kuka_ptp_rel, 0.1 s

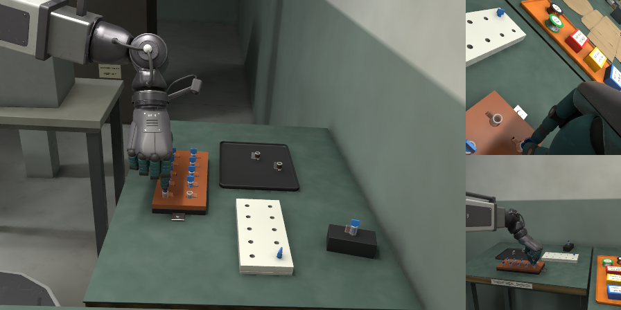R joints 18 78 48 -31 -74 86, 545 -249 56, 1 11 -99, -11 -99 -11, 0, tips 23 40 122, 21 55 121, 6 29 74, -7 27 66, -18 29 66. Torso joints 679. Base. Camera 449 -970 495, 27 84 -46, 96 -28 7

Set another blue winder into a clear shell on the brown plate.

PTP_REL {A1 -0.01, A2 -0.29, A3 0.9, A4 -0.05, A5 0.24, A6 0.17}
GRIP(0.2)
